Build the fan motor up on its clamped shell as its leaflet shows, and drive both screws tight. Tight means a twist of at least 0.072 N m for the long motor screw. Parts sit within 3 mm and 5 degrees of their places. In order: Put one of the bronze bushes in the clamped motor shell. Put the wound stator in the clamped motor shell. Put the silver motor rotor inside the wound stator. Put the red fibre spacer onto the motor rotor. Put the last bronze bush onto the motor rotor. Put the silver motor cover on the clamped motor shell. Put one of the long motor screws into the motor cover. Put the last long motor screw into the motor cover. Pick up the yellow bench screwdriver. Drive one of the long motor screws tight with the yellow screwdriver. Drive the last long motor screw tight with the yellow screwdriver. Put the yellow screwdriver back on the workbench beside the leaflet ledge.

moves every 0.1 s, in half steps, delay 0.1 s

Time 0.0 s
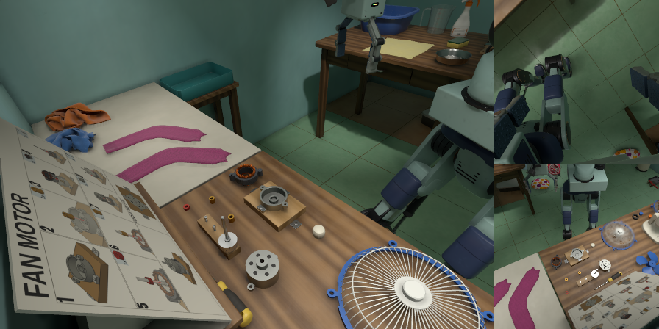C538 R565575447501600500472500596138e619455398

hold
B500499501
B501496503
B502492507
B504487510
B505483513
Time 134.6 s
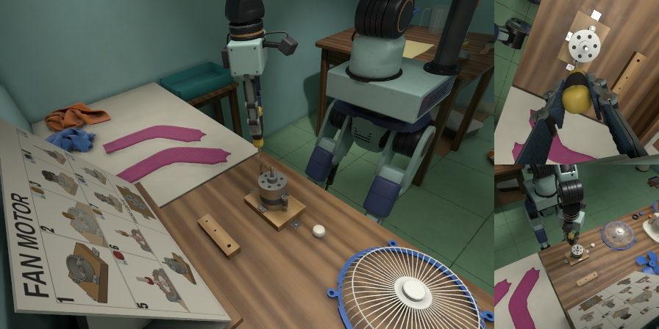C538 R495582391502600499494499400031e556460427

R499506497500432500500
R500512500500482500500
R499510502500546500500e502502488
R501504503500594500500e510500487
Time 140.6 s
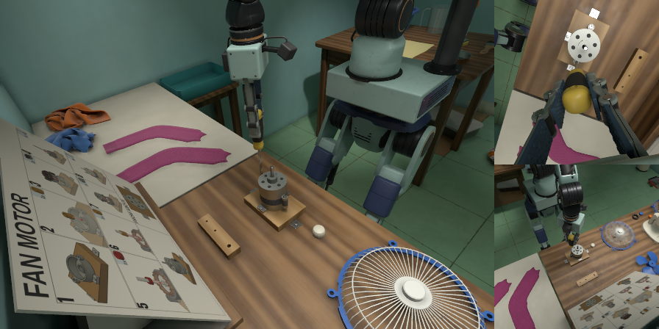C538 R495583391502600499466499406031e555460425

R502504501498618499500e514500487
R502504501500618500500
R503504499501618498500
R500504500498618499500
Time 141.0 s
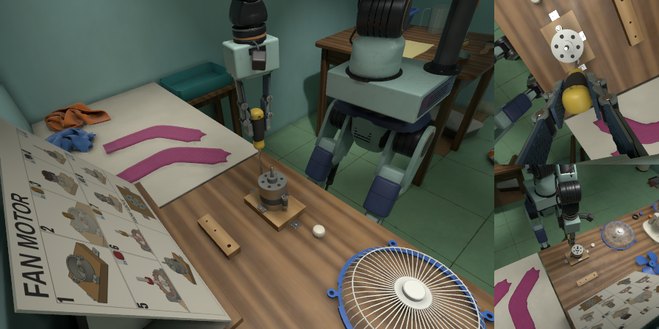C538 R495583391500600498405499468031e558460423

R503504499498618499500
R501504498500618500500
R502504497500616500500e514504476
R501504498500618500500
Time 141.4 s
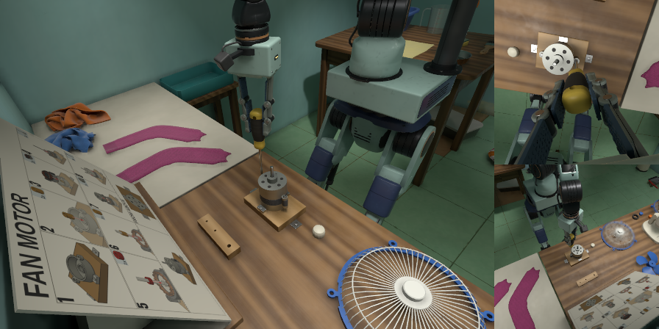C538 R495583391498600499415499553031e561460421

R501504498500620500500
R501504498500618500500
R499504497500618500500e513512464
R499504497500618500500
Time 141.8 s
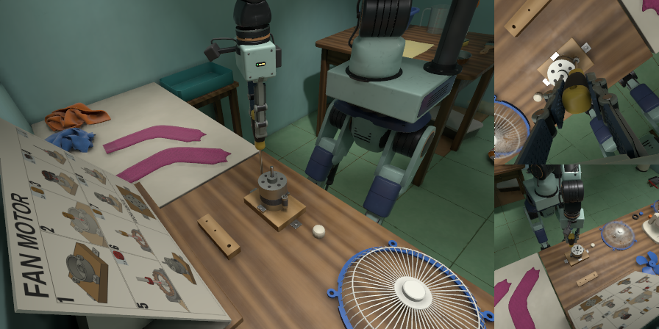C538 R496583391498600500489499599031e564461416

R498504499500618500500
R498504499500620500500e515520453
R497504498501618498500
R498504496503618499500
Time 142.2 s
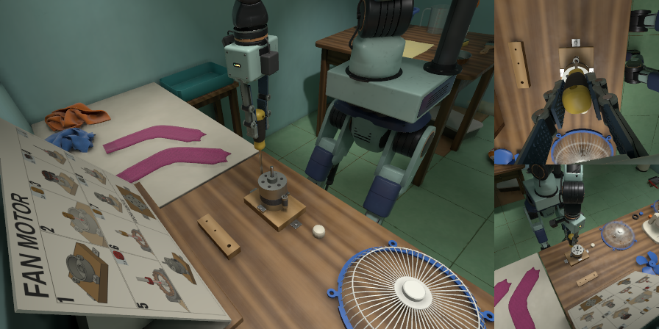C538 R495583391500600501571500571031e567464407

R499504497503610499500
R501504498502570501500
hold
R500504500500502500500
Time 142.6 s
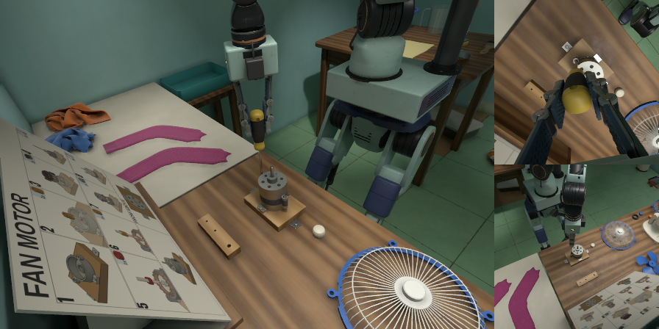C538 R495583390501600502599499514031e570469399

hold
hold
R500496500
R500490500500490500500
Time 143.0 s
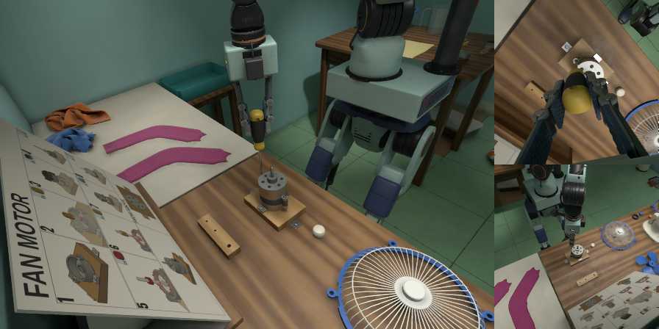C538 R495583390501600502599499514031e570469398

R502490501500450500500
R503496502499406502500e493480537
R502498501499386502500
R502500501500382500500
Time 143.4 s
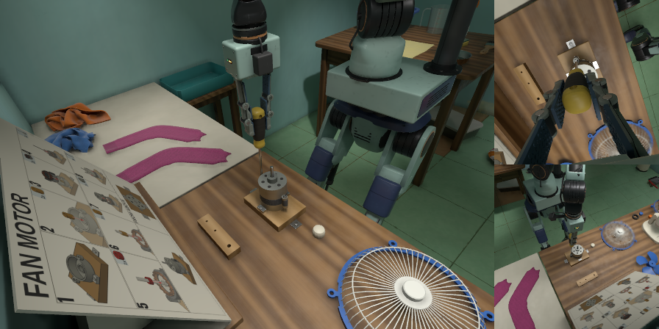C538 R495582390499600502581499558031e569466403

R501500503500384500500
R501498503499382502500
R501498503499382502500
R502498501500382500500
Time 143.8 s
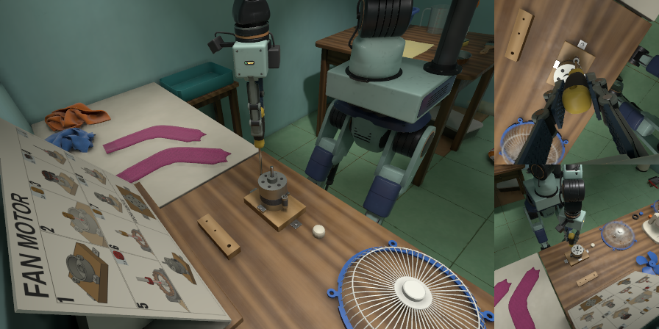C538 R495582391498600501505499600031e566462413

R500500500500384500500
R499500502499382502500
R498500503499382502500
R497498501500382500500e493498512
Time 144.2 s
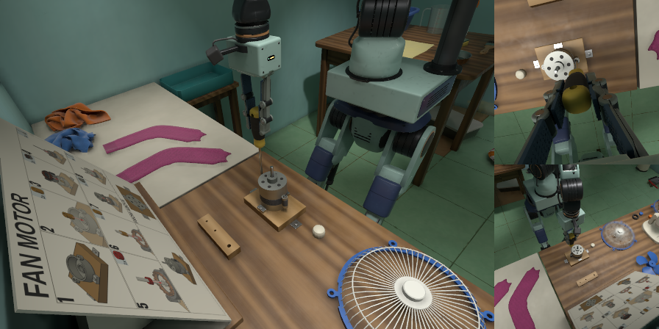C538 R495582391498600499426500567031e562460420

R497498501502382501500
R500500500501382503500
R497500501499384502500
R497500501500384500500
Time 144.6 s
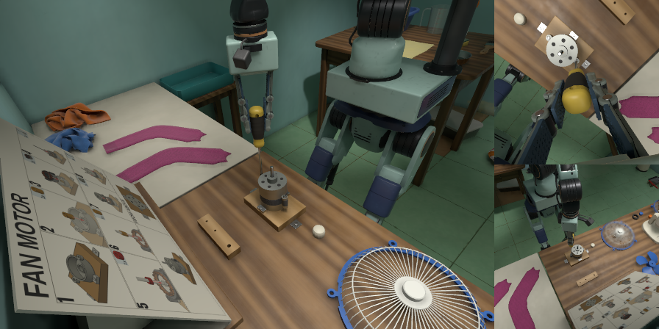C538 R495582391499600498401499484031e560460423

R498500499500382500500
R499498497499382502500
R499498497499382502500
R499500497499382502500
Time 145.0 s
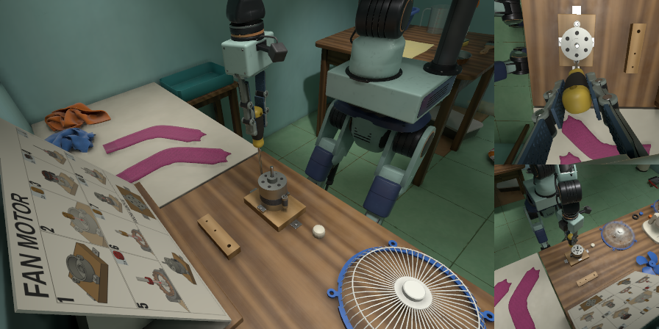C538 R495582391501600498451499413031e557460425

R499500497502382501500
R499500497502392501500
R499508497500432500500e494502494
R500514500498484499500
